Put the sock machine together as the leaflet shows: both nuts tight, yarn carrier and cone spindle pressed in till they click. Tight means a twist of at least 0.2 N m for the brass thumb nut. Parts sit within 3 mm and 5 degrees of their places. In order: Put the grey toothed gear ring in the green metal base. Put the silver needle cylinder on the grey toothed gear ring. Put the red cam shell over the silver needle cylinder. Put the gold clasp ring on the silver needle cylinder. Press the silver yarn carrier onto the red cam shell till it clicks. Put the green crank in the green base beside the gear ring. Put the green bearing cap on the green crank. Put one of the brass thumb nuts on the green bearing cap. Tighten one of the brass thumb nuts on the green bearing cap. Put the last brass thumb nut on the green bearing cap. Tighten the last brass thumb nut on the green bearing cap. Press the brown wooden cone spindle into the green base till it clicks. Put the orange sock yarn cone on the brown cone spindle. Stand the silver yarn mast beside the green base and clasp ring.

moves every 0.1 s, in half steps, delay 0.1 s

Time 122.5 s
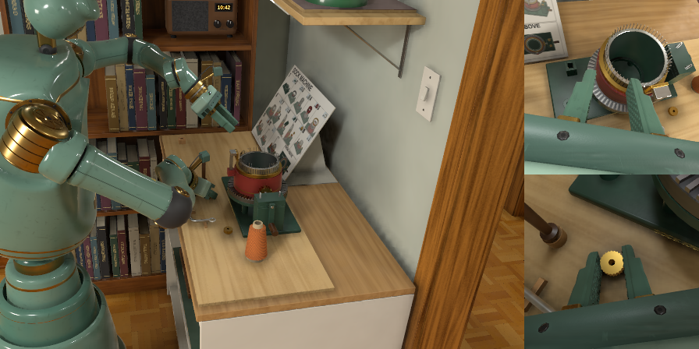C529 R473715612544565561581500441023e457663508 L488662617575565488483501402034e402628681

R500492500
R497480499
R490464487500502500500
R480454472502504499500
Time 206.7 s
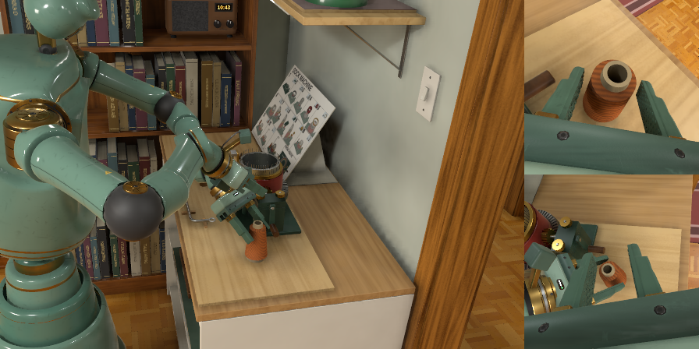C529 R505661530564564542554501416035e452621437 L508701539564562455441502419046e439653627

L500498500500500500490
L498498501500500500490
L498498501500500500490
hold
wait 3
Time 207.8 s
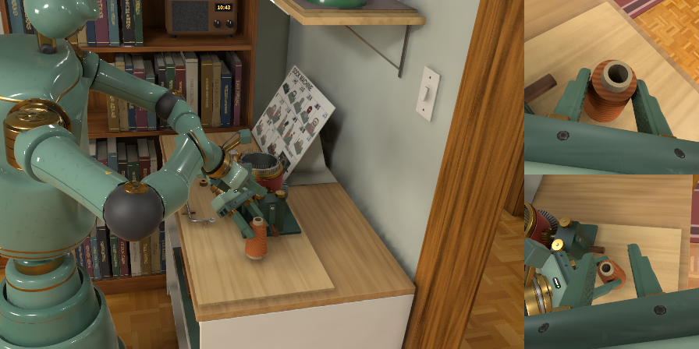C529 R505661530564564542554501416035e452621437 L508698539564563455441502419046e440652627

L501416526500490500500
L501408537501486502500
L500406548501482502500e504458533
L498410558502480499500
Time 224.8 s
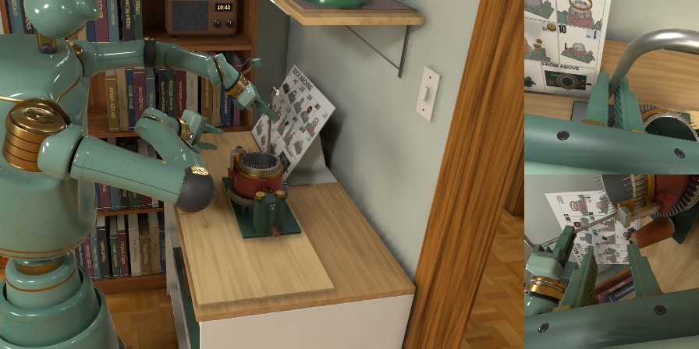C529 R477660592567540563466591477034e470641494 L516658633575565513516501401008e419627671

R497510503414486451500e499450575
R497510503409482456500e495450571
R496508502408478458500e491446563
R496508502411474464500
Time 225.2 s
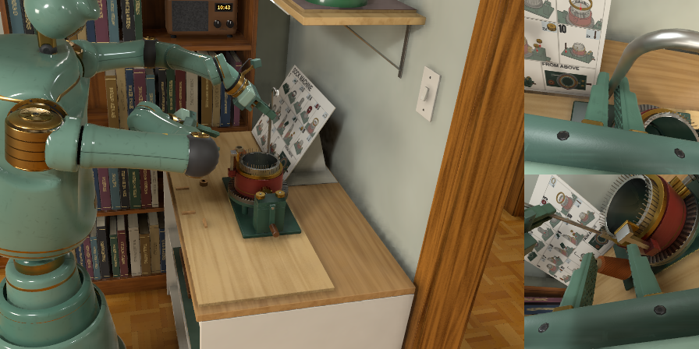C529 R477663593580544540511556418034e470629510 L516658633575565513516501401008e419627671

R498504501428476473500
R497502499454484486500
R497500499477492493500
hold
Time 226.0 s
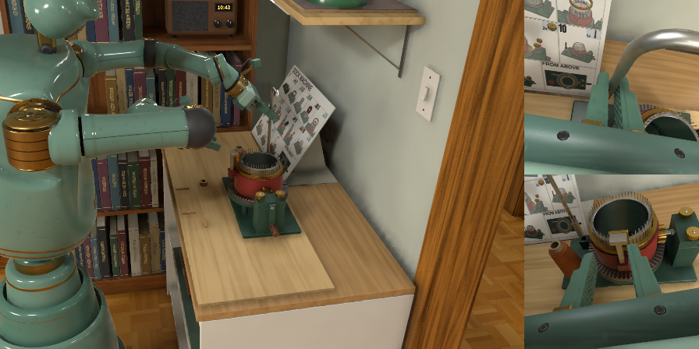C529 R477665594584545529534499406034e468620519 L516658633575565513517501401008e419627671

L498508495
L497504497
hold
hold
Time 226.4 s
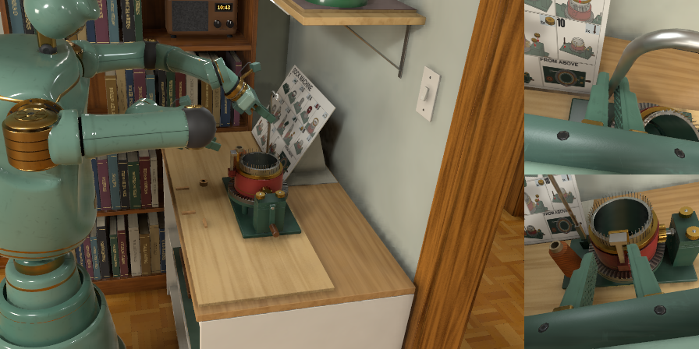C529 R477665594584545529533499406034e468620519 L515661631575565514518501402008e419628671

hold
L501498502501500502500
L501500502
L503504503
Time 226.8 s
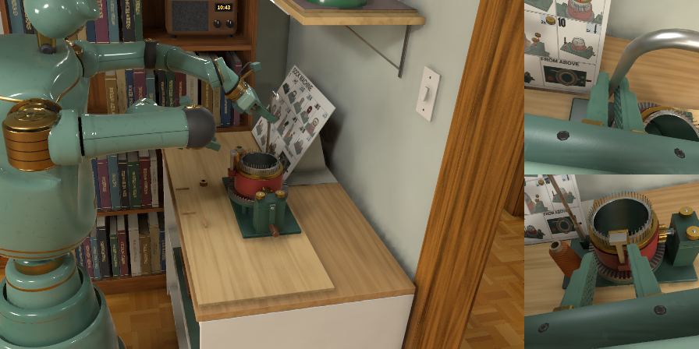C529 R477665594584545529533499406034e468620519 L515661632574565514518501402008e419628671

L504506505
L502508504
L500510500
L498514501
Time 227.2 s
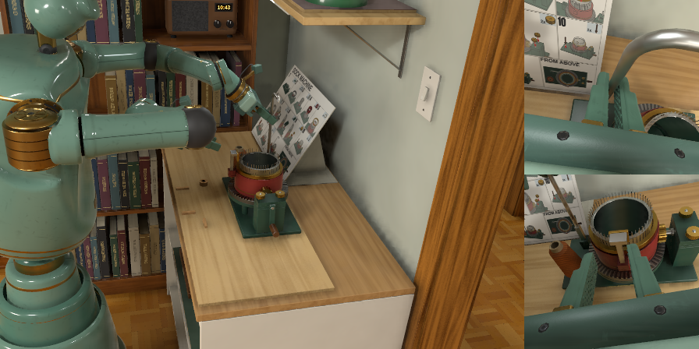C529 R477665594584545529533499406034e468620519 L516663632574565514518501402008e419629671

L497516499499502498500
L498518501497502499500
L498520501
L498520501
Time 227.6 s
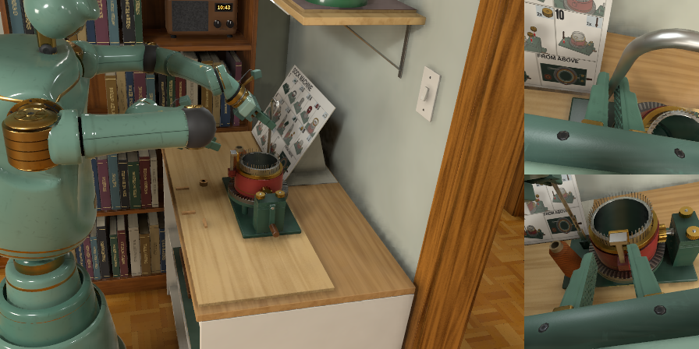C529 R477665594584545529533499406034e468620519 L516667633575565513517500401008e418631671

L497518499497498499500
L498512501
L499506498
hold
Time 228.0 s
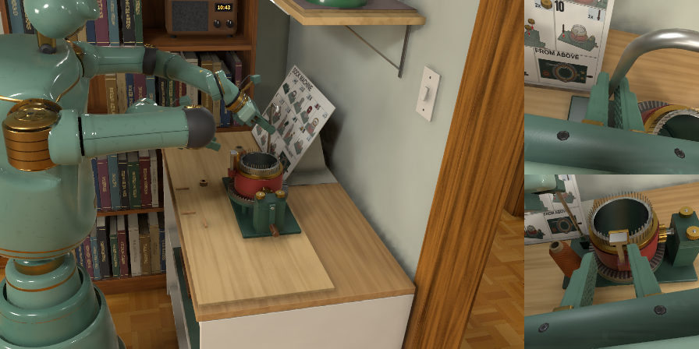C529 R477665594584545529533499406034e468620519 L516671633575565513518499402008e418633671

hold
hold
R504498485501500502540 L498498501500500500528
R509498467499498503540 L497494503501500502500
R518496443497496503540 L497492503
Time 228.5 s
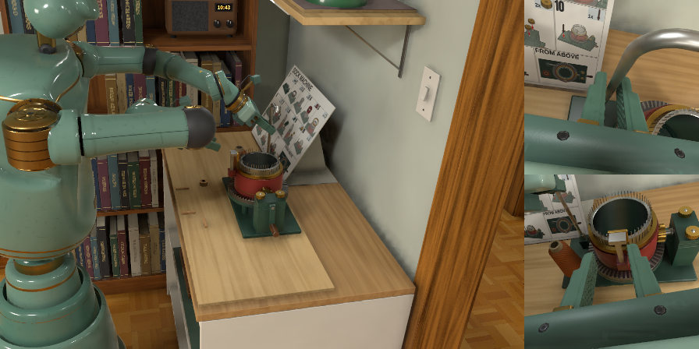C529 R477665592584545530534499406034e469620518 L516671633575565513518500402028e418633671

R523496421498494505516 L498494501
R527494409497492508500
R528494403497492508500 L499498498
R529496401496492506500 L490498498
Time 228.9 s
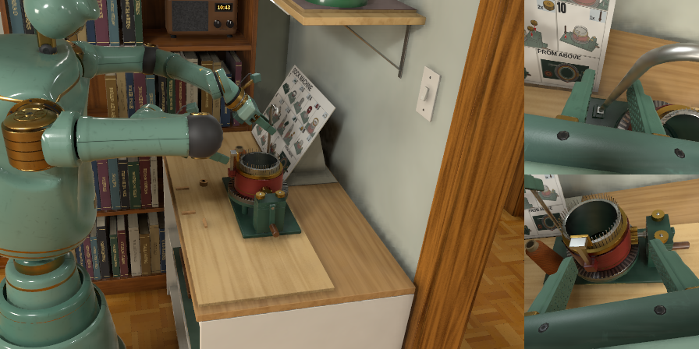C529 R482664577580550533538499408080e473616500 L516670633574566513518500402036e418632671

R530496403496492506500 L478494495
R530494403497492508500 L463490491
R528496402497492508500 L448488487e476488520
R528494402497492508500 L432486491500506500500
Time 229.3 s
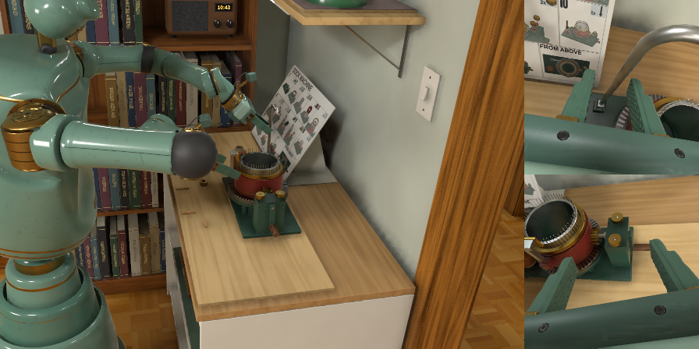C529 R489663555575555537544499410080e471612470 L511669632574565513518500402036e416632673

R528494402497492508500e431484378 L421484496500516500500
R527494404496492506500 L414482500502524499500
R528496403496492506500 L409480504502530499500
R527496406497494508500 L412480505501532502500
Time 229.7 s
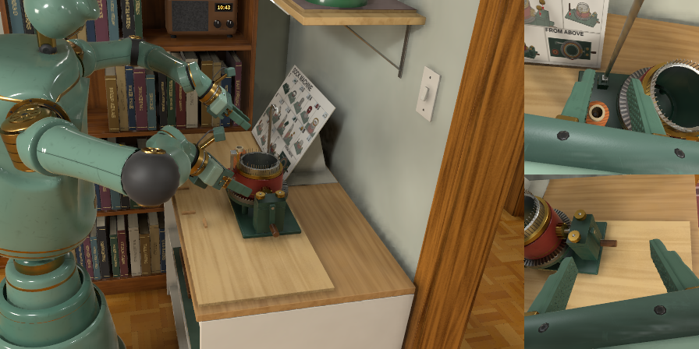C529 R495662533570559540550500413080e456609442 L495665631576565506508500400036e403628680

R525496414497494508500 L421482505501530502540
R519496436498494505500 L441488505500522500540
R512498459 L461494502500514500532
R506500480498500501500 L483496501500508500500
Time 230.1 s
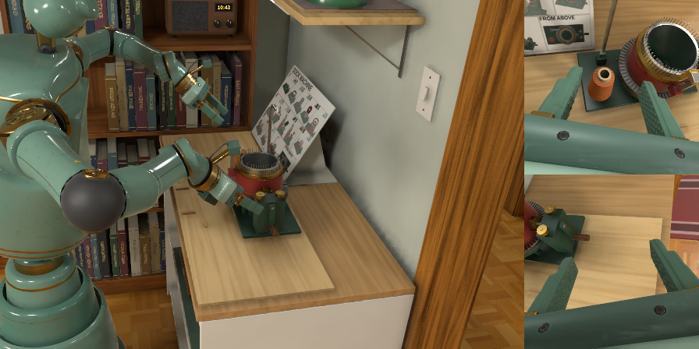C529 R500661515565563543554501416080e439611426 L478662632575565491487501401076e383624687

R502500495498500501500 L496498500
R500498500
hold
hold
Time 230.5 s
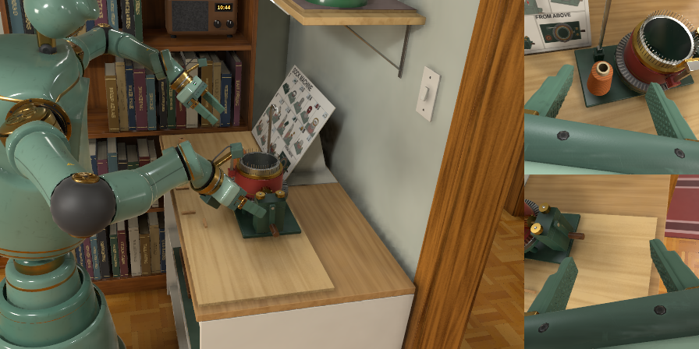C529 R501661513564564542555501416080e437611425 L476661632575565488484501401079e380623687

hold
hold
hold
hold
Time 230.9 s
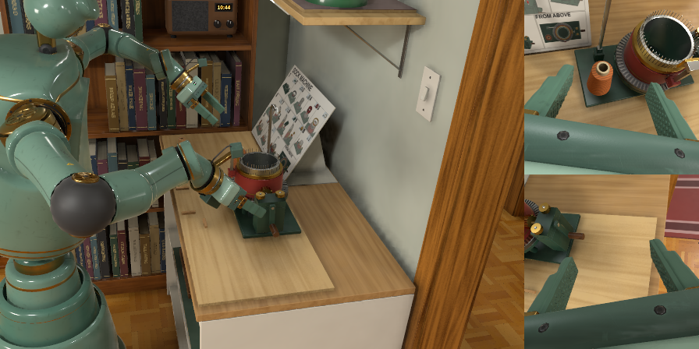C529 R501661513564564542555501416080e437611425 L476661632575565488484501401079e380623687

hold
hold
hold
hold
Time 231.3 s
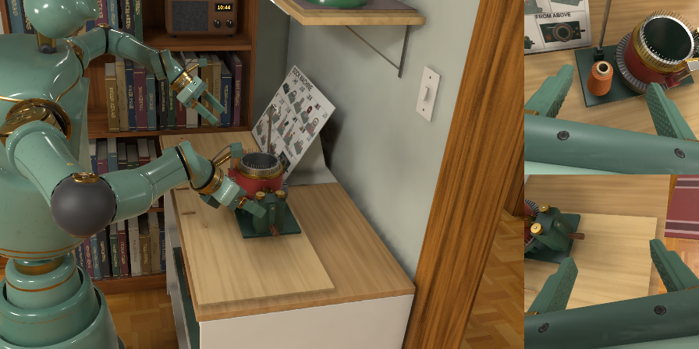C529 R501661513564564542555501416080e437611425 L476661632575565488484501401079e380623687

done
